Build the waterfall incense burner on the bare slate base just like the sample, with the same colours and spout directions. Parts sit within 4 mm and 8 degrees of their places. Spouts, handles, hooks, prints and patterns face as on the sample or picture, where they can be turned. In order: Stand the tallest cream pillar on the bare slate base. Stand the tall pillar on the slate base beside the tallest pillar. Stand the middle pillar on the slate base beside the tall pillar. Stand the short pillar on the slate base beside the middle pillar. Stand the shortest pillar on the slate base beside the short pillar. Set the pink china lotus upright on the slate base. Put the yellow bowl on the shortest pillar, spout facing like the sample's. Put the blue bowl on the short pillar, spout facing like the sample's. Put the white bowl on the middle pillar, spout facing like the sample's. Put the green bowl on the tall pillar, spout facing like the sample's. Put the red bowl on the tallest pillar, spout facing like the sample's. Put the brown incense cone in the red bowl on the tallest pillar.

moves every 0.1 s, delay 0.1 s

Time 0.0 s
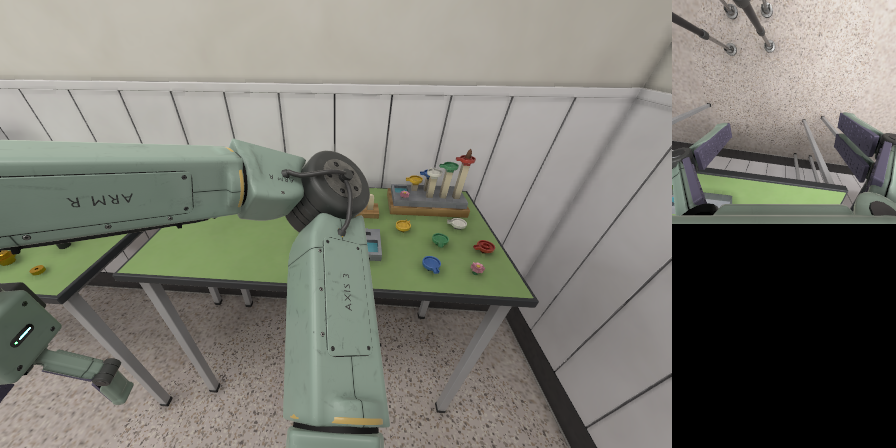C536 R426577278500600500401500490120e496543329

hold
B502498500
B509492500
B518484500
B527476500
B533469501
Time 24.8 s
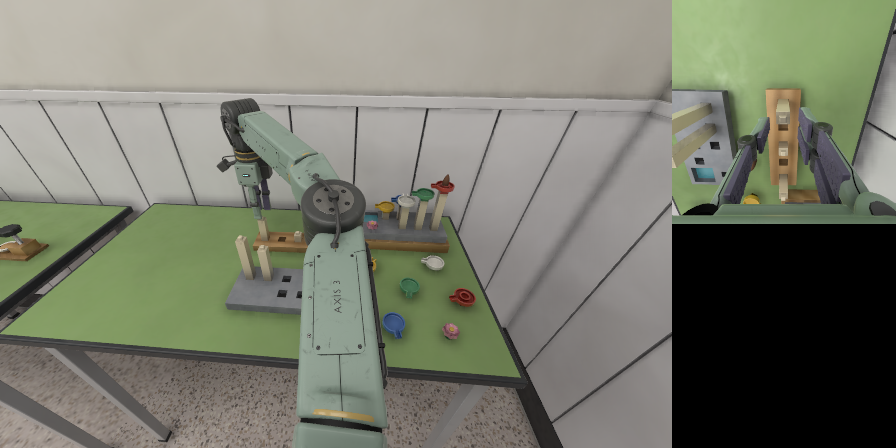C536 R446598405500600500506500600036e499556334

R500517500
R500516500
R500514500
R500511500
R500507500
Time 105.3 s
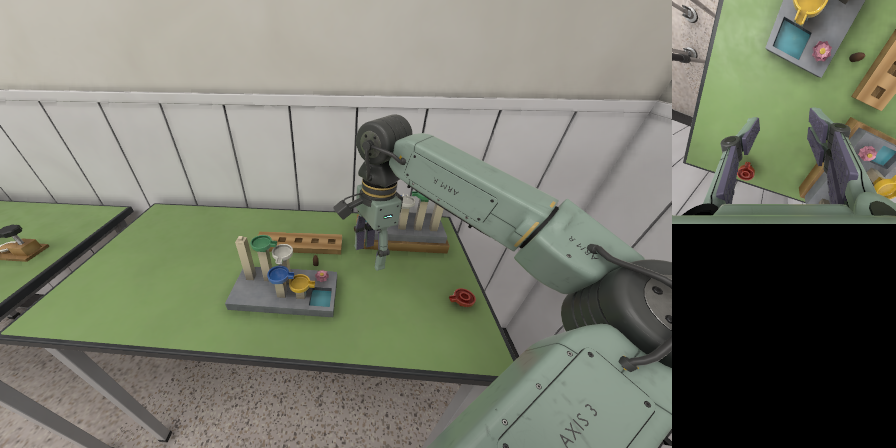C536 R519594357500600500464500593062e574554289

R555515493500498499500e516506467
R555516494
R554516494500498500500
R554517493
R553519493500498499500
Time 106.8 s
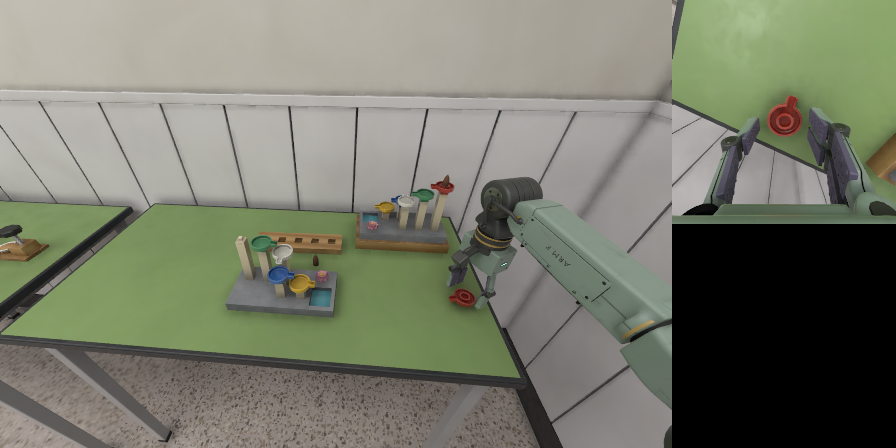C536 R576618351500600500458500591062e587567262

R501511501
R500511501
R500509500
R500506500
hold
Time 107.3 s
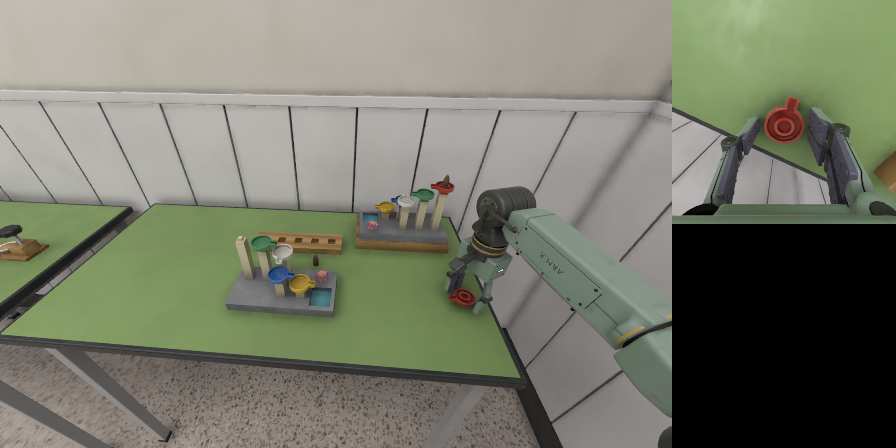C536 R576623351501600500457501590062e587570262

hold
R500500500500500500478
hold
hold
hold
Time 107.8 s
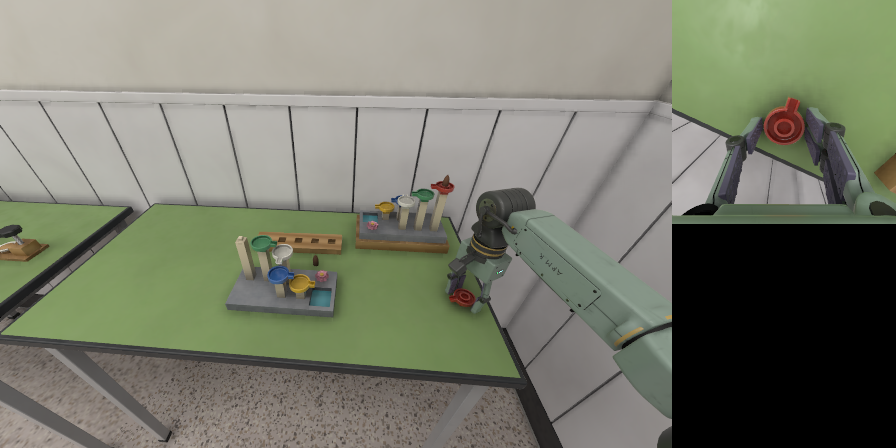C536 R576623351501600500457500590051e587570262

hold
hold
R500501500500500500492
hold
hold
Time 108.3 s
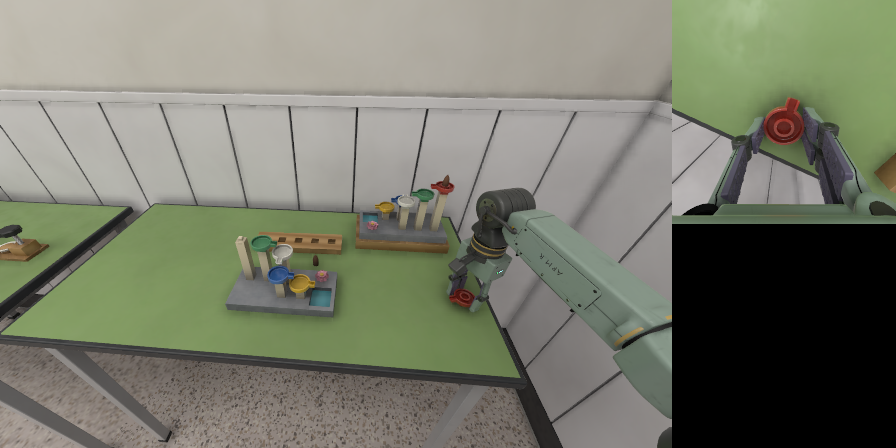C536 R576623351501600500457500590046e587570262

hold
R499493500
R496485500
R485474501500503500500
R473469503500508500500
R461469505500517500500
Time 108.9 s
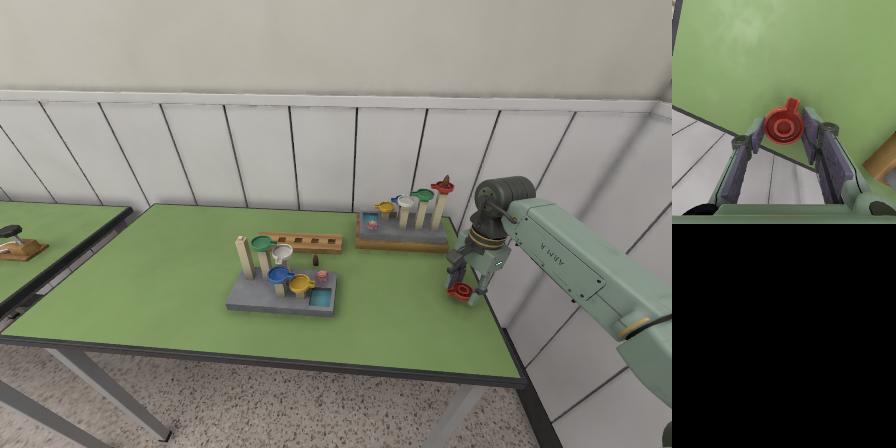C536 R572616351500600500460500592046e586567262

R453473506500524500500
R449477506500533500500
R447480506500540501500
R447483506500544501500
R447485506500545501500
